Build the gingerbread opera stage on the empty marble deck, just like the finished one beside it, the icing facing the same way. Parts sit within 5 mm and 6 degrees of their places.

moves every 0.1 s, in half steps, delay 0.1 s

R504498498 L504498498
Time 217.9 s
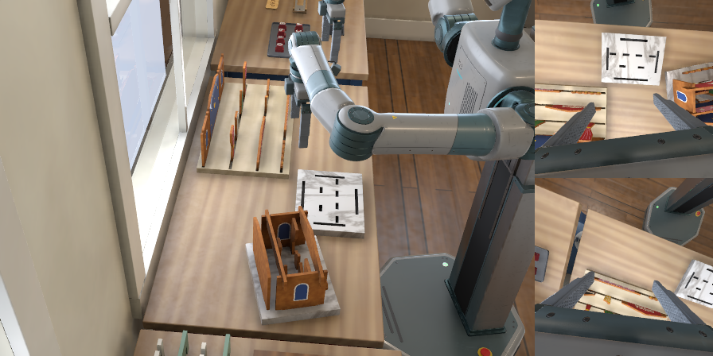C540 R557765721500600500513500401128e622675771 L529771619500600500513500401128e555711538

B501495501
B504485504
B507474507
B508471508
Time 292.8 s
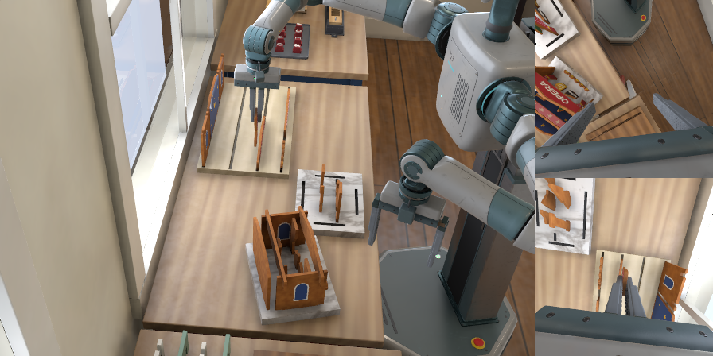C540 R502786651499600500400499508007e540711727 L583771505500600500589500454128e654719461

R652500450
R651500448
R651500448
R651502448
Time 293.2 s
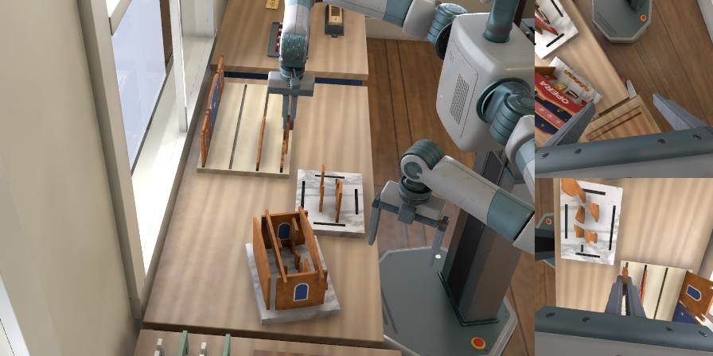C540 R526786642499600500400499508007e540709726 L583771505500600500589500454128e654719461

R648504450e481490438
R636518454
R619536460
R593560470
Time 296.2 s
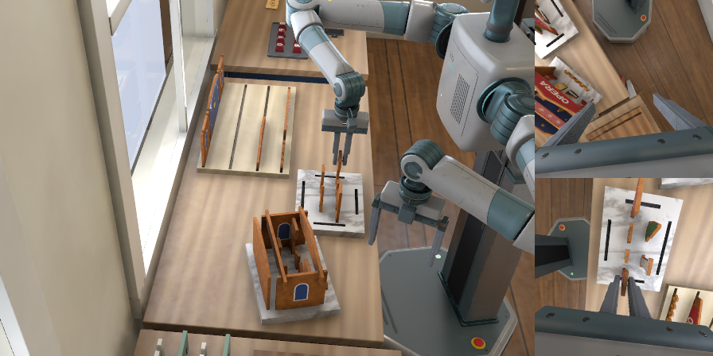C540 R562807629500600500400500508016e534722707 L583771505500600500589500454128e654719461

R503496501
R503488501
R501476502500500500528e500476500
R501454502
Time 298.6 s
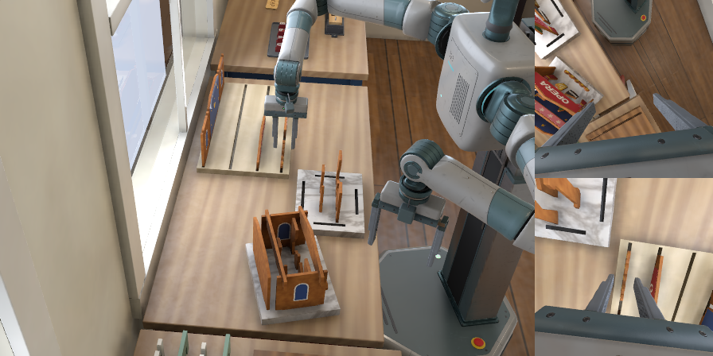C540 R521818661500600500400500508044e545726739 L583771505500600500589500454128e654719461

hold
hold
R501506502
R501512502
R501526502
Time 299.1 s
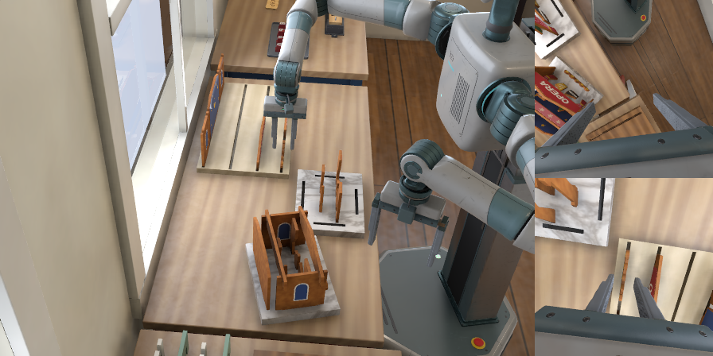C540 R521818661500600500400500508044e545727739 L583771505500600500589500454128e654719461

R501536502
R503536501
R503530501
R503518501
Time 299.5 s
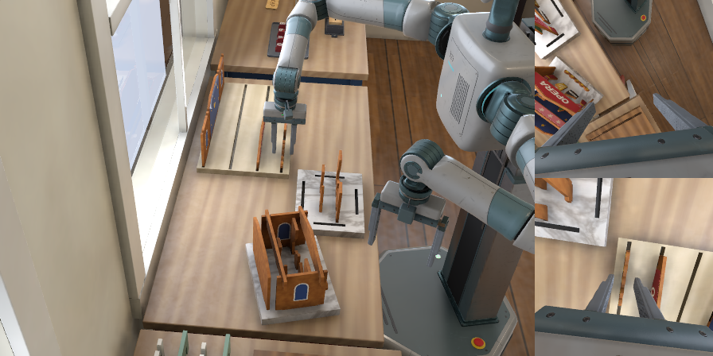C540 R521824661500600500400500508044e545730738 L583771505500600500589500454128e654719461

R501510502498500501460
R501502502498500501460
R501500502498500501473
hold
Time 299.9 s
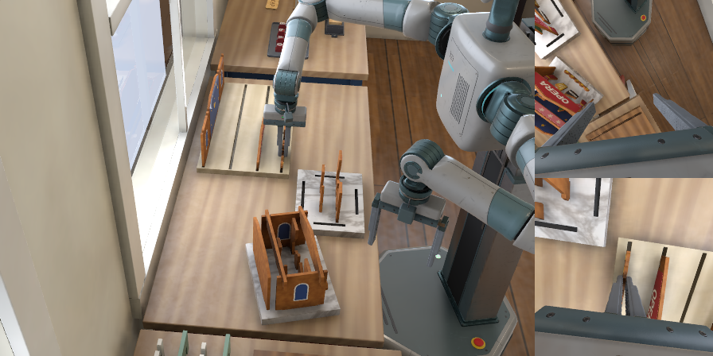C540 R521826661500600500400500508007e545731738 L583771505500600500589500454128e654719461

R501496502500500500500
R501488502
R501472502
R503444501e499466503
R504414500e501448506 Le496498502
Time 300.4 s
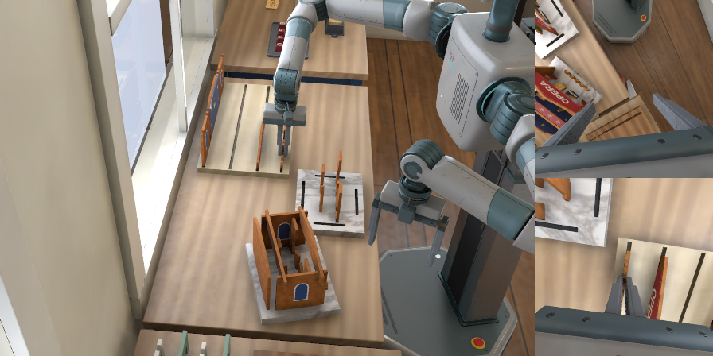C540 R521825661500600500400500508007e545731739 L583771505500600500589500454128e654719461

R515382490e499432503 Le494498501
R526360477e497426495
R549358456e491424478
R570370434e482428457
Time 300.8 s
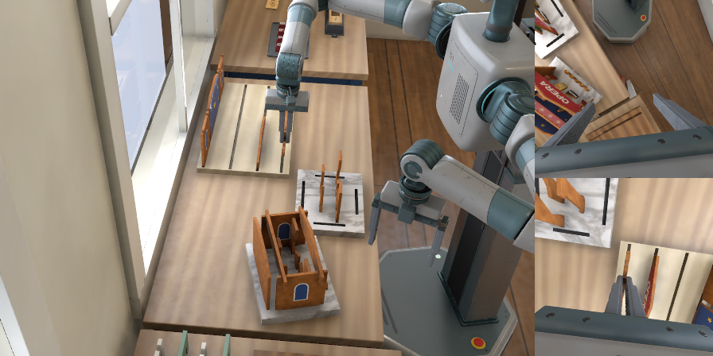C540 R522812660499600500400499508007e546721740 L583771505500600500589500454128e654719461

R592400413e472440433
R607430399e464452410
R616460390
R620480388
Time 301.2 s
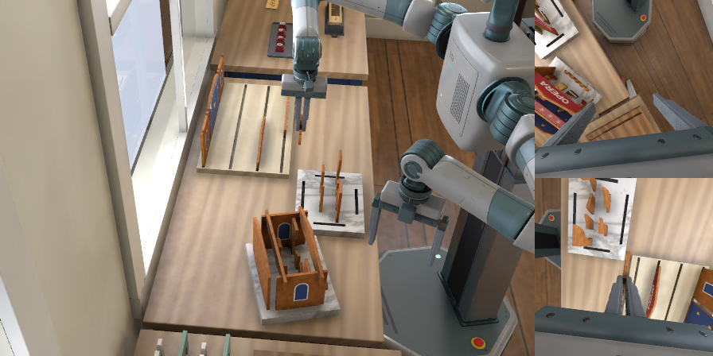C540 R535791647499600500400499508007e542710731 L583771505500600500589500454128e654719461

R620494388
R620498388
R618504389e473494349
R615512392
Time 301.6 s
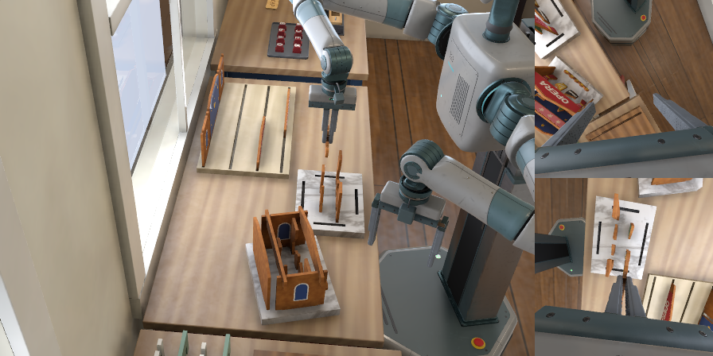C540 R554788628499600500400499508007e535707710 L583771505500600500589500454128e654719461

R599532405
R584556423
R558590447
R538616469
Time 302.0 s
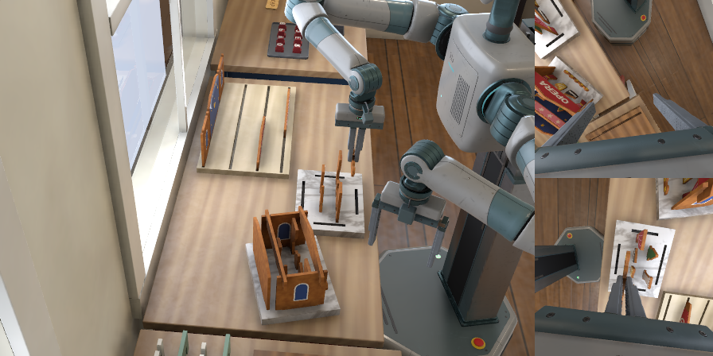C540 R570793612500600501400499508007e533709686 L583771505500600500589500454128e654719461

R519624485
R509616495
R504588500e502562490
R504562503
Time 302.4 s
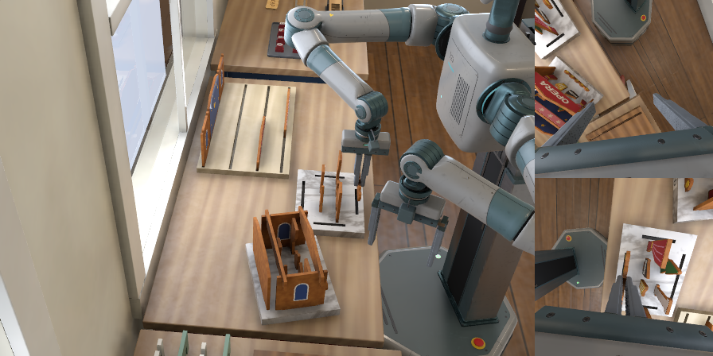C540 R575811608500600500400500508007e532724678 L583771505500600500589500454128e654719461

R501532502
R501514502
hold
hold
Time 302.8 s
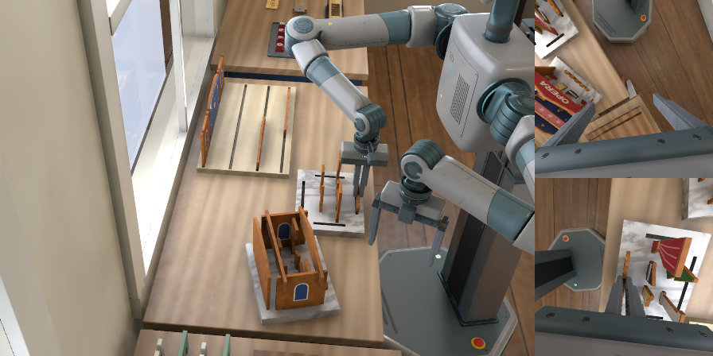C540 R575819607500600500400500508007e532729677 L583771505500600500589500454128e654719461

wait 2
R501502502
R501506502
R501510502
R501512502
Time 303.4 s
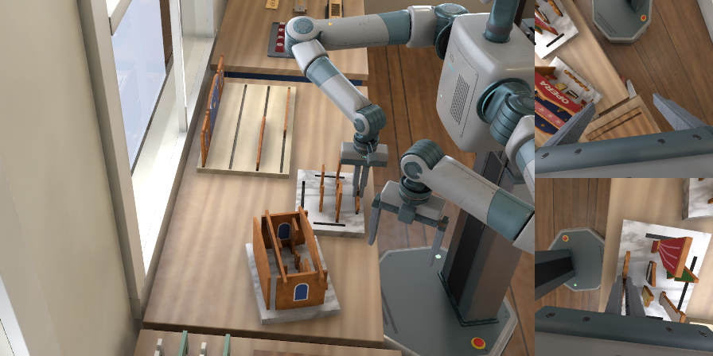C540 R575820608500600500400500508007e533729677 L583771505500600500589500454128e654719461

R501514502
R503514501
R504514503
R501514502
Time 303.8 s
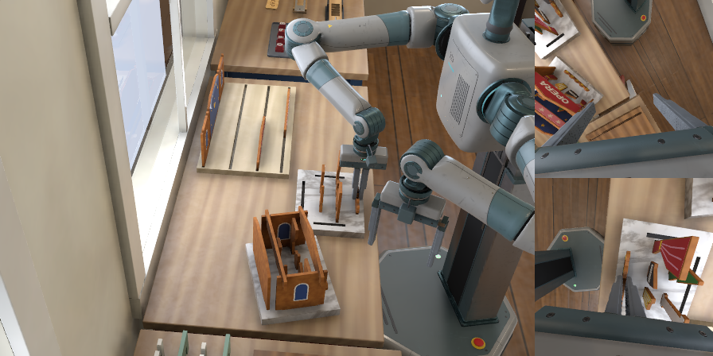C540 R575822608500600500400500508007e533731677 L583771505500600500589500454128e654719461

R502514504
R501514502
R501512502
hold
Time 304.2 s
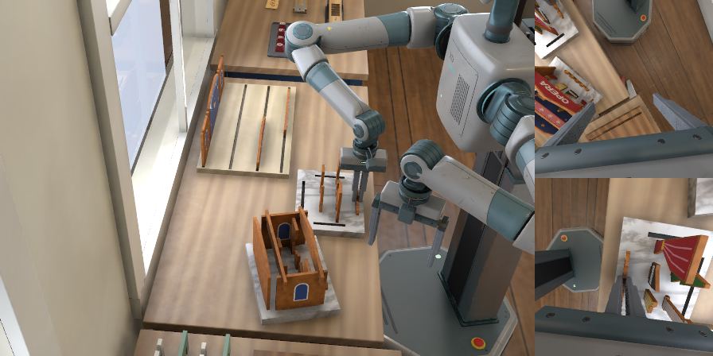C540 R575825608500600500400500508007e533733677 L583771505500600500589500454128e654719461

hold
R501498502
hold
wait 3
R501498502500500500510
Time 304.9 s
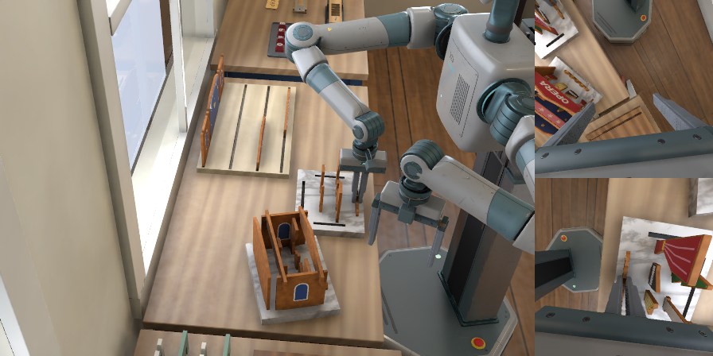C540 R575826608500600500400500508007e533734677 L583771505500600500589500454128e654719461

R501498502500500500509
hold
hold
R504494503
R504484503
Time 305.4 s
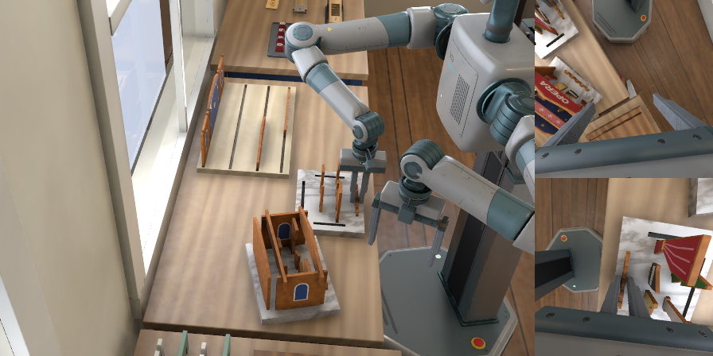C540 R575826607500600500400500508016e533734677 L583771505500600500589500454128e654719461

R502462504
R501434502
R498402505501502502528
R496372509
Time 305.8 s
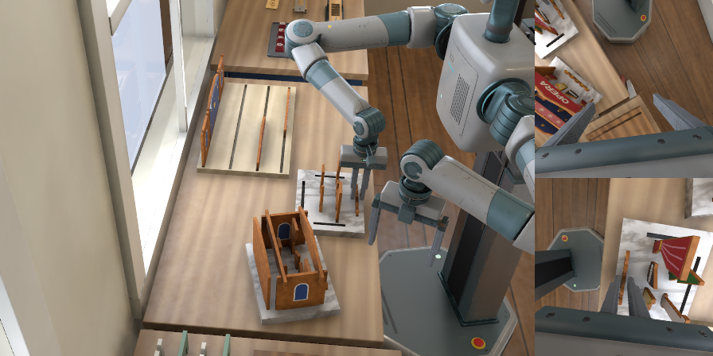C540 R575821608500600500400500508016e533731678 L583771505500600500589500454128e654719461

R485358524e499392537
R471358544500500500500e502390569
R453376570
R433404596
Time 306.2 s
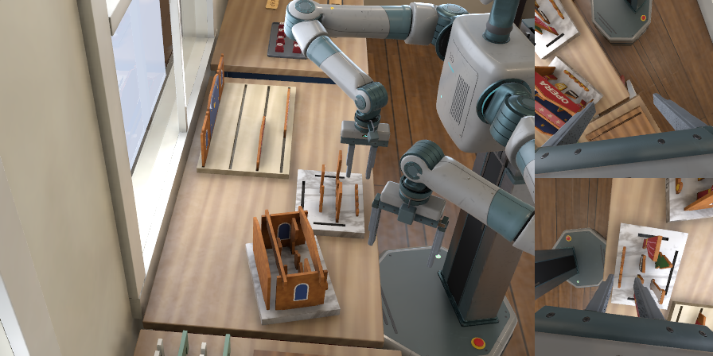C540 R573800610499600500400499509044e532715682 L583771505500600500589500454128e654719461

R418436615
R408466627500500500500
R406484630e537496666
R405494633501500502500
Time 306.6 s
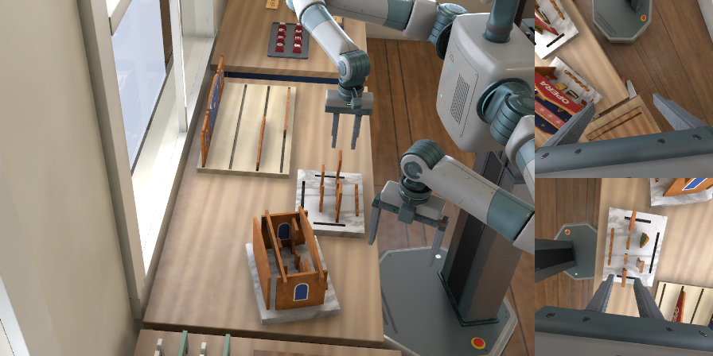C540 R560787627499600500400500508044e535707707 L583771505500600500589500454128e654719461

R405496633
R403498634
R403500634501500502500
R403500634e564514618
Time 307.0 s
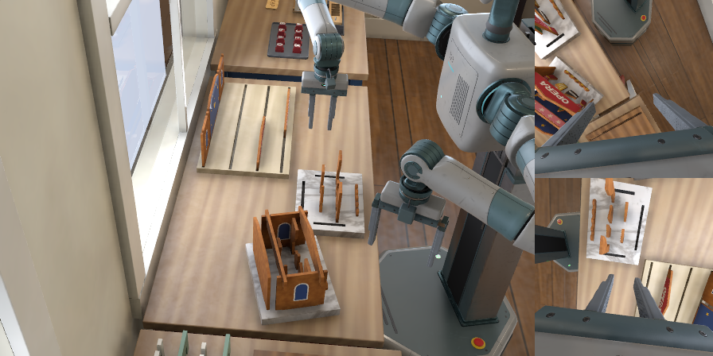C540 R545786648499600500400499508044e543708732 L583771505500600500589500454128e654719461

R403500634e564512604
R403498634502500504500e562510592
R403498634e556512577
R403500634e552512565
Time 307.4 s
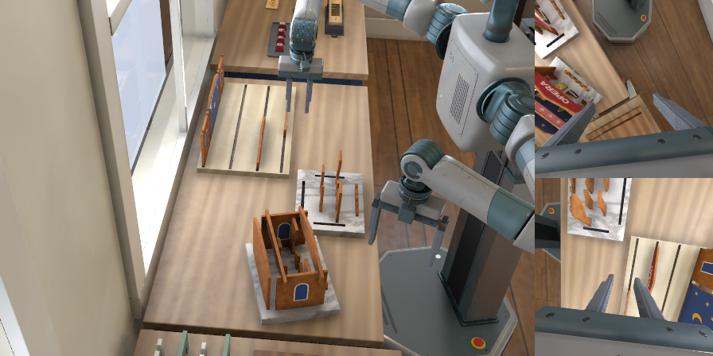C540 R529787669499600499400499508044e554710751 L583771505500600500589500454128e654719461

R403500634e547510555
R402500632e538512543
R404498631e532512535
R404498631e526510527
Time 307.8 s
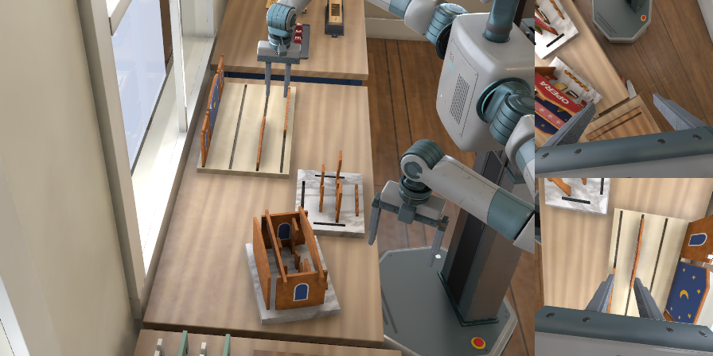C540 R513787691498600500400498508044e562712761 L583771505500600500589500454128e654719461

R404498631502500504500e515510517
R402498632e505506506
R402498632e500508500
R402498632e490504489
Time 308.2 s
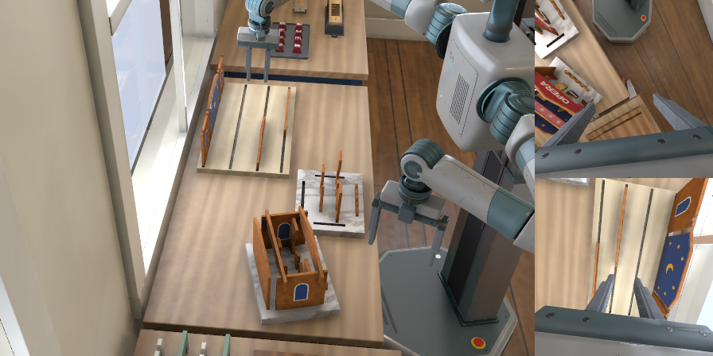C540 R497787712498600500400498508044e566714765 L583771506500600500589500454128e654719461

R401500631500500504500
R402504628
R407512621
R419522608
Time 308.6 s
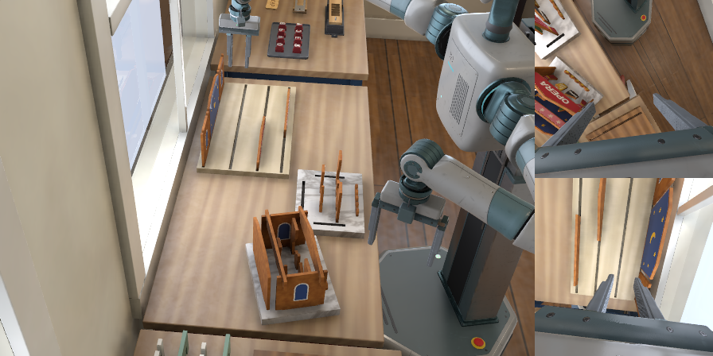C540 R481787733497600499400497508044e564715763 L583771506500600500589500454128e654719461

R434526586
R455524560
R471516535
hold
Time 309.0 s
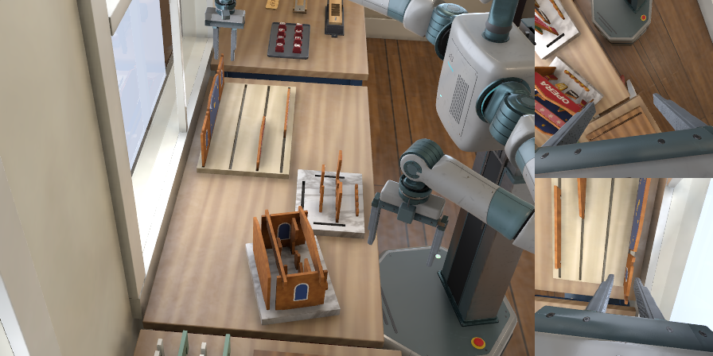C540 R470791749497600499400497508044e557718756 L583771506500600500589500454128e654719461

hold
hold
hold
hold
